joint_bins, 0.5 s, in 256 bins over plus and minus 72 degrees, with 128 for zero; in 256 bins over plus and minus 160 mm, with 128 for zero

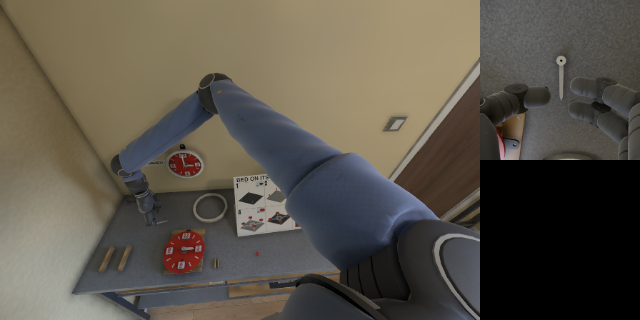R joints 96 5 -126 86 -55 8 -172, 772 79 60, 0 0 -100, 96 -28 0, 20, tips 0 -22 159, 15 21 160, -15 21 160. Torso joints 790. Base. Camera 133 -45 837, 67 -38 -64, -49 -87 0

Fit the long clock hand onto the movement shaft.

130 120 111 124 147 134 127 34 128 128 128 128 128 128 128 128 128 130 128 128 128
